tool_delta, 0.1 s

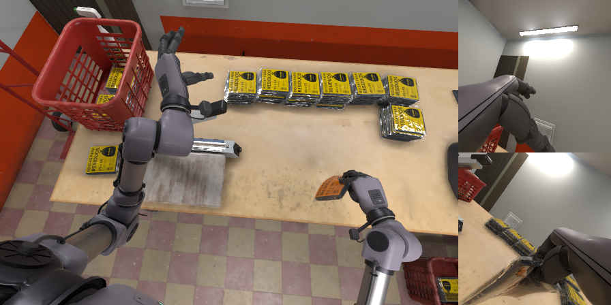R 374 671 161, -6 86 51, -11 -52 85, 0, tips 6 40 123, 20 45 124, 5 55 128, -11 51 123, -28 48 109. L -85 389 405, 42 34 84, 60 60 -54, 96, tips 15 12 123, 26 -105 124, 5 -106 125, -16 -106 122, -40 -102 103. Base. Camera 1680, 0 93 36, 100 0 0

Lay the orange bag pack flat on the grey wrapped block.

R499500499500500500500t513530486i499488494m500486493r501492496l500501500 L500501500500500500500 B485552491
